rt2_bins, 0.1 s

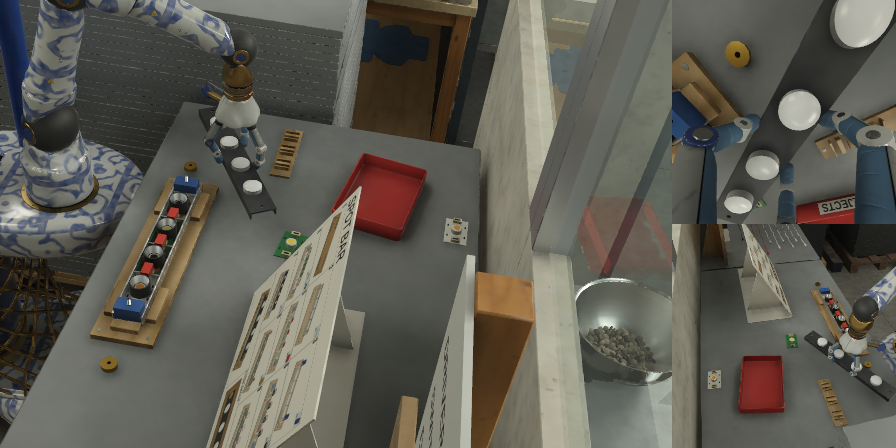R 432 53 60, 1 0 -100, 90 43 1, 74, tips 0 -38 147, 41 26 146, -40 28 146. Base. Camera 653 -1353 1110, 0 76 -65, 99 8 10

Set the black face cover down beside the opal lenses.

0 129 128 118 128 128 128 148 128 128 128 128 128 128 128 128 128 128 128 128
